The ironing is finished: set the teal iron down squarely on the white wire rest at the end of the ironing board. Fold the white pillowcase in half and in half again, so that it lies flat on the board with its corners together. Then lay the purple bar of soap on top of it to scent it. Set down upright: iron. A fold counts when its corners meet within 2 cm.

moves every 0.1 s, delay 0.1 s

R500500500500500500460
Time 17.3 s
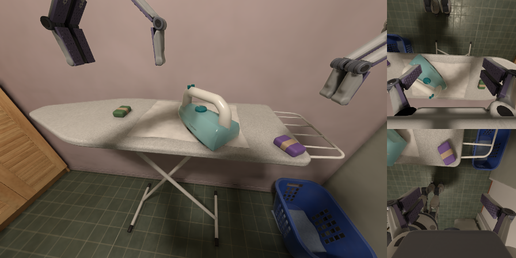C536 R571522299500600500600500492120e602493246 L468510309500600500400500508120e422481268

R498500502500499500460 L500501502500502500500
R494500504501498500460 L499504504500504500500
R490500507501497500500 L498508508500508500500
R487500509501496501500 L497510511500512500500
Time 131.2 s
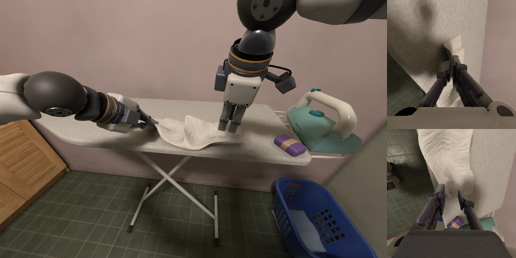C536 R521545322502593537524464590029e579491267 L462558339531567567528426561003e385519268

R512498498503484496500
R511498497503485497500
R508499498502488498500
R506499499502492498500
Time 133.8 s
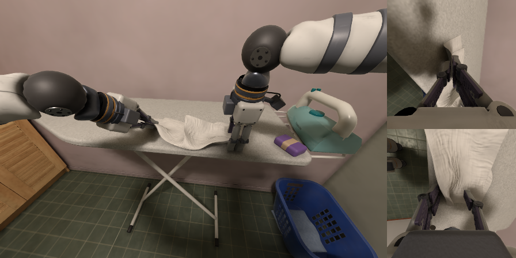C536 R528562326501597522504478597055e582502274 L462558339531567567528426561003e385519268

hold
hold
R500500500500500500460
R500500500500500500491
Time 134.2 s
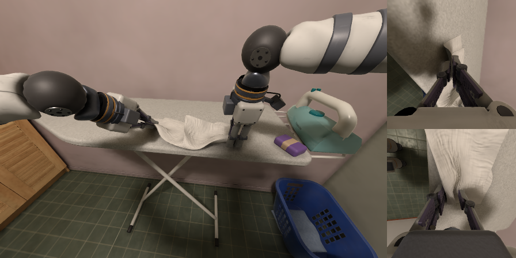C536 R528562326501597522504478597018e582502274 L462558339531567567528426561003e385519268

R500500500500500500492
R500500500500500500492
R500500500500500500492
R500500500500500500494
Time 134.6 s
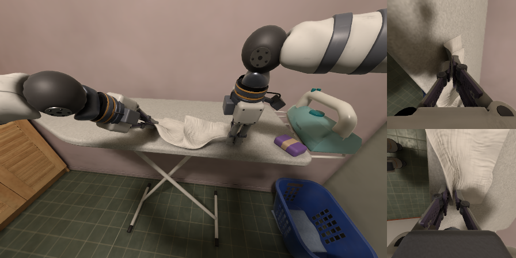C536 R528562326501597522503478597012e582502274 L462558339531567567528426561003e385519268

hold
hold
hold
hold
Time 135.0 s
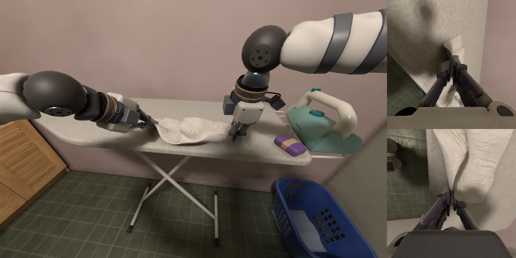C536 R528562326501597522504478597004e582502274 L462558339531567567528426561003e385519268

hold
hold
hold
hold
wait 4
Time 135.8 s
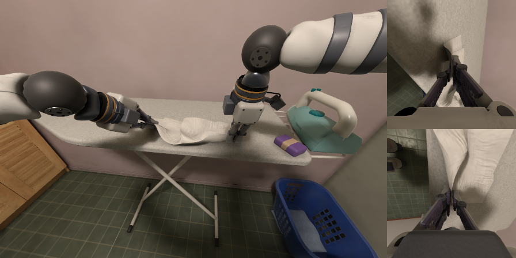C536 R528562326501597522504478597004e582502274 L462558339531567567528426561003e385519268

hold
hold
hold
hold
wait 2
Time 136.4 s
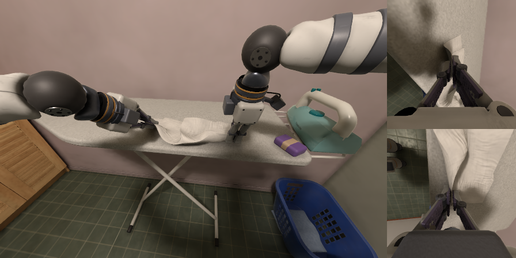C536 R528562326501597522504478597004e582502274 L462558339531567567528426561003e385519268

hold
hold
hold
hold
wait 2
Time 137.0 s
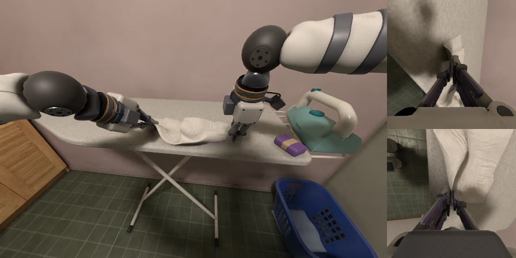C536 R528562326501597522504478597004e582502274 L462558339531567567528426561003e385519268

hold
hold
hold
hold
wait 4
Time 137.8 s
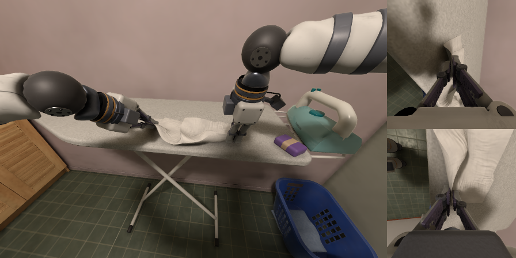C536 R528562326501597522504478597004e582502274 L462558339531567567528426561003e385519268

hold
hold
hold
hold
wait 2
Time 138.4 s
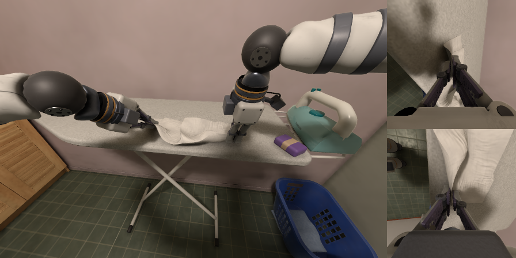C536 R528562326501597522504478597004e582502274 L462558339531567567528426561003e385519268

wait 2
R500501500
R500502500
hold
R500502500
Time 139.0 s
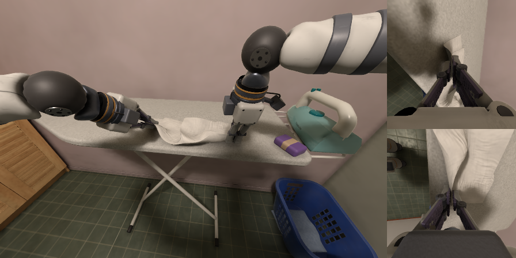C536 R528562326501597522504478597004e582503274 L462558339531567567528426561003e385519268

R500502500
hold
hold
hold
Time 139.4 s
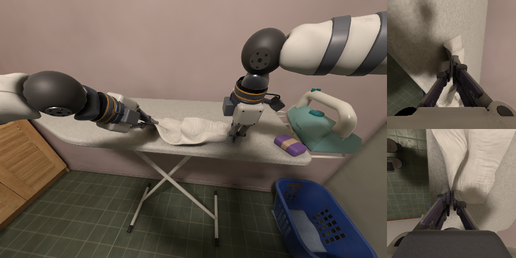C536 R528562326501597522503478597004e582503274 L462558339531567567528426561003e385519268

hold
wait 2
R501496501500500501500 L498496501499500499500
R501490503501500503500 L496492502497500497500
R502482505503501504500 L493486503495500495500
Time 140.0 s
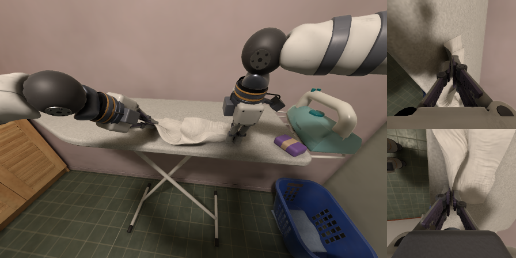C536 R528562326501597522504478597004e583503274 L462558339532567567528426561003e384519267

R502475507505501506500 L490481504493500493500
R503466509506501508500e512496490 L486475505491500490500
R504460511507501510500e512497490 L484470506490500488500
R505457516508500510500e510496490 L484466509488500488500
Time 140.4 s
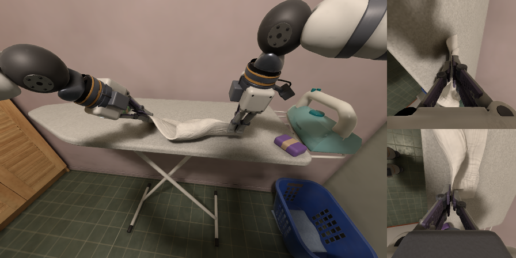C536 R529552329493596528507472596003e586501271 L458550340539570560521430568003e383518264

R505456521510499510500e508497492 L484463513487500488500
R506460525511498509500e505497495 L488463520488502490500
R506467526511498507500e503500498 L492467525489503492500
R506474524509498505500 L495472525491502495500
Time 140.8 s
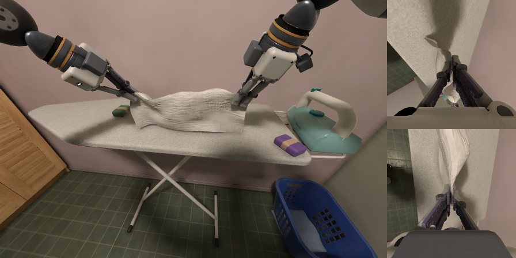C536 R531534337479589540510461591003e590500267 L451535346551572547511441580003e385515267

R504479519508498504500 L496477522493501496500
R503485513506498503500 L497483516496501498500
R502490509504499502500 L499490511498500499500
L499495506499500499500
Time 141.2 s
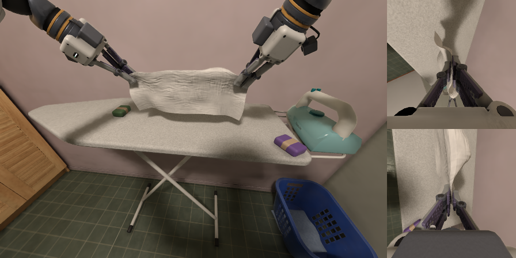C536 R533525345472583549510452587003e589500267 L450525355557573536511449585003e396510276

hold
R500500500501500500500
hold
hold
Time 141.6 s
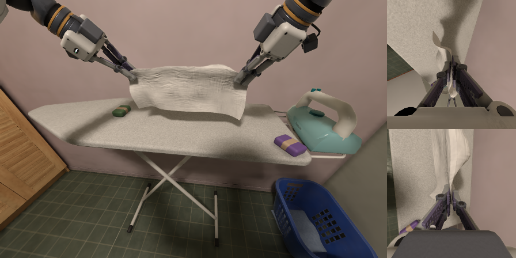C536 R533524346472582550510450586003e589500267 L449524356558573536511450586003e397510277

L500500500
hold
hold
hold
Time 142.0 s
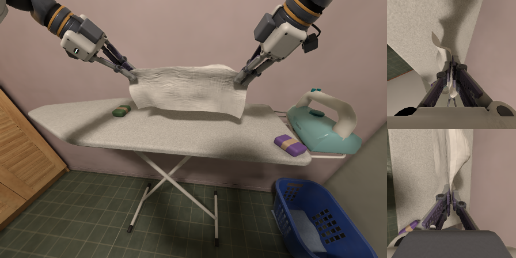C536 R533524346472581551510450586003e590500267 L449524356558573536511450586003e397510277

hold
hold
hold
hold
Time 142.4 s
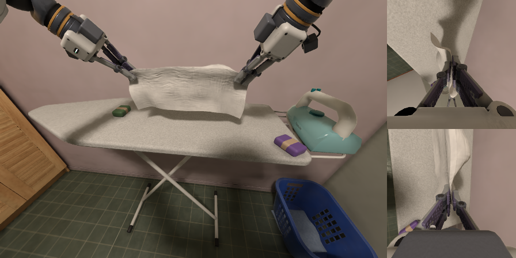C536 R533524346472581551510450586003e590500267 L449524356558573536511450586003e397510277

hold
hold
hold
hold
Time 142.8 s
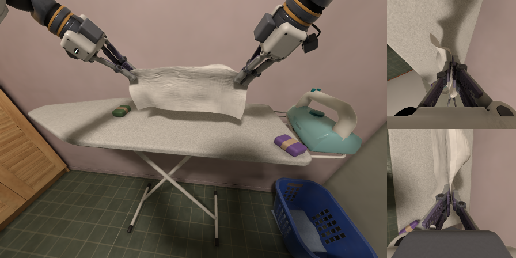C536 R533524346472581551510450586003e590500267 L449524356558573536511450586003e397510277

hold
hold
hold
hold
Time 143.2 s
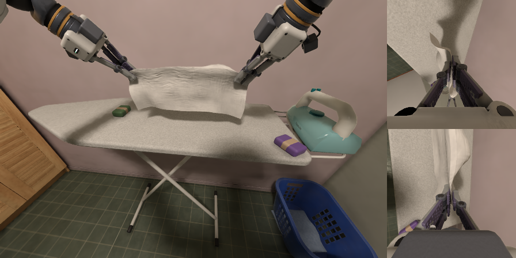C536 R533524346472581551510450586003e590500267 L449524356558573536511450586003e397510277

hold
hold
hold
hold
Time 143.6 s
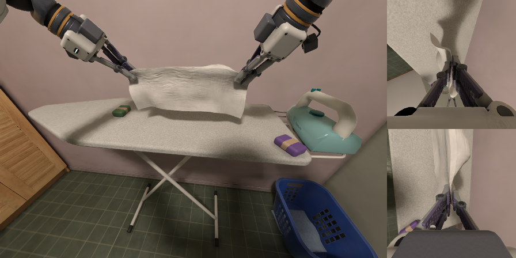C536 R533524346472581551510450586003e590500267 L449524356558573536511450586003e397510277

hold
hold
hold
hold
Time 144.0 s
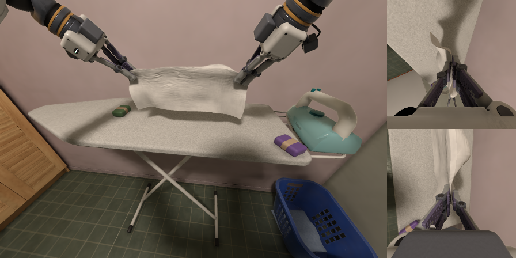C536 R533524346472581551510450586003e590500267 L449524356558573536511450586003e397510277

hold
hold
hold
R500500500500501498500 L500500500500499502500
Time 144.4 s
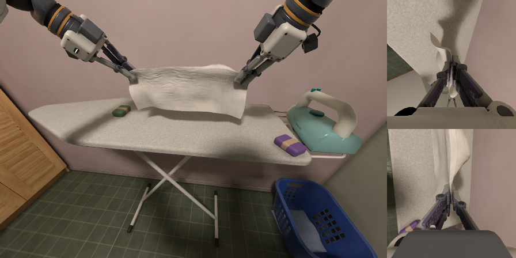C536 R533524346472581551510450586003e590500267 L449524356558573536511450586003e397510277

R500500500499503495500 L499500500500497504500
R500499499499506491500 L499499500501495507500
R500499499499507487500 L499499499501494510500
R501499499499508486500 L499500499501494511500
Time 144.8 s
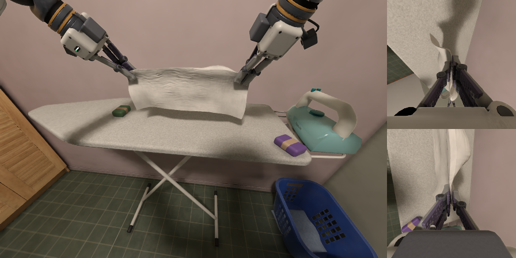C536 R533524346482584551511450586003e586497268 L449524356551577539510450586003e398508276

R501499500499508487500 L498500500501494510500
R501499500499506490500 L498500500500496507500
R501499500499504493500 L498499500500497505500
L499499500
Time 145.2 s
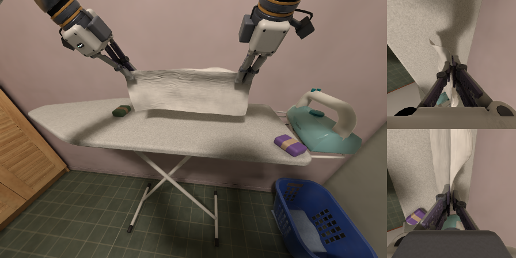C536 R533523346501586550511450586003e578492269 L449524356538582543510450586003e400504276

hold
hold
hold
hold
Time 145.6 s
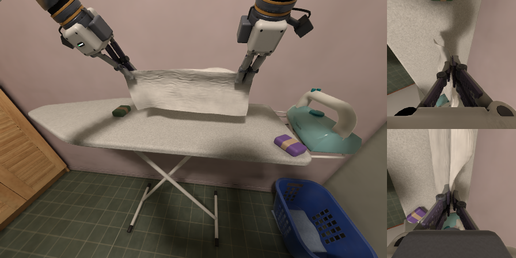C536 R533523346503587550511450586003e576492269 L449523356536582544510450586003e400503275

hold
hold
hold
hold
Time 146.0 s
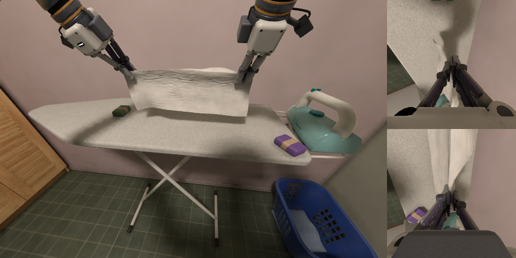C536 R533523346503587550511450586003e576492269 L449523356536582544510450586003e400503275

hold
hold
hold
hold
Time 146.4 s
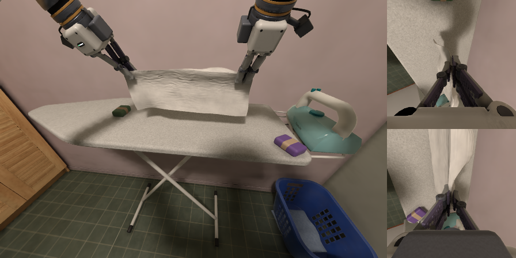C536 R533523346503587550511450586003e576492269 L449523356536582544510450586003e400503275

hold
hold
hold
R500502505502500499500 L498502506502500500500
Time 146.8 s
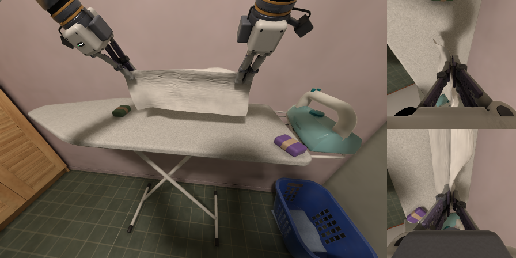C536 R533523346503587550511450586003e576492269 L449523356536582544510450586003e400503275

R499504512504500499500e499506505 L498504512504500500500
R497508522507500499500 L496508522506500500500
R497510530509500499500 L495510530509499499500
R496512537511500499500 L495512538512499499500
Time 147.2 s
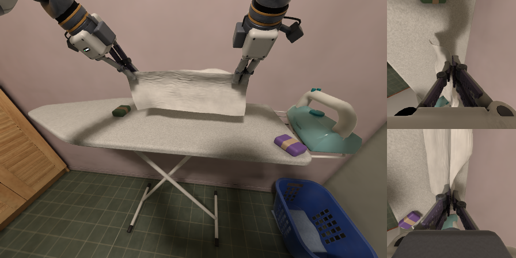C536 R533525352504583556510444582003e575493271 L448525362537579549510445583003e401504277

R494514540513500499500 L494514540514500499500e500518510
R494520533514500498500 L493520533514500498500
R494526519513500498500e505511506 L492526519513499498500
R494529495510499499500 L493529496510499499500
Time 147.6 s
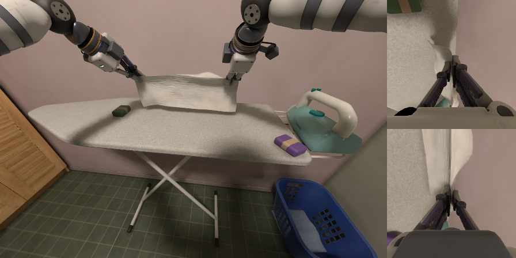C536 R530532366506572569508431572003e571497275 L446533376538569562509431572003e401511281

R495529475507499500500 L494528476507500499500
R496527463505500500500 L495526463504501499500
R496524459503500500500e518498490 L495524459503501499500
R496523459502500500500 L495523459502500499500
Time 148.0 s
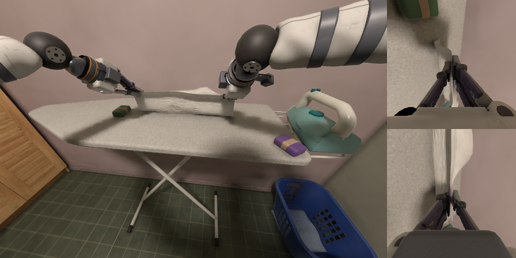C536 R528544356506564576507423564003e577498273 L444544367539562569508424564003e388517272

R496524459502500500500 L495523458502500500500
R496524459502500500500 L495523459502501500500
R495524459502500500500 L495524460502501500500
R496523461e500502501 L496523461502500499500
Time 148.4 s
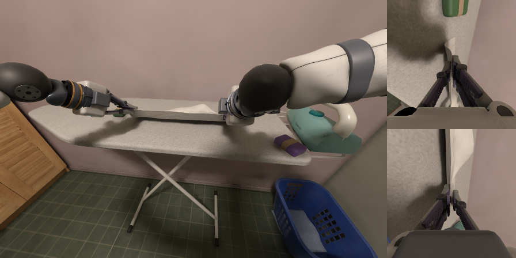C536 R526553339506561579507421560003e582497270 L442553350539559571507421561003e378524258

R496521465501500499500e498503504 L496521464502500499500
R497517472501500499500 L497516473
R498512481501501500500 L498512482501501500500
R500507491 L499506491
